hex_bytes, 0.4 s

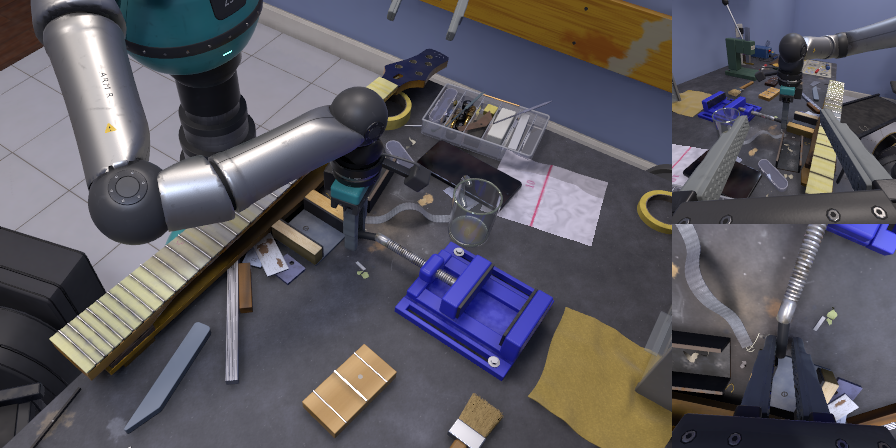R 28 701 553, 1 100 1, -41 1 -91, 17. L 128 504 801, -32 17 -93, -94 -18 29, 80. Camera 719, 0 77 63, 100 0 0

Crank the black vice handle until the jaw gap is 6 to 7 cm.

8047EB7FF7F27FD6DCCC1800800800800800800000
